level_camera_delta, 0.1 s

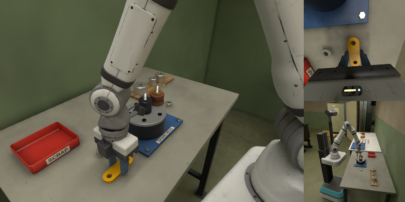R -85 416 341, -1 100 1, 81 1 -59, 34. Base. Camera 432, 1 52 86, 100 -2 0

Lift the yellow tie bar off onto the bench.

R500500500500500500512 B500500500
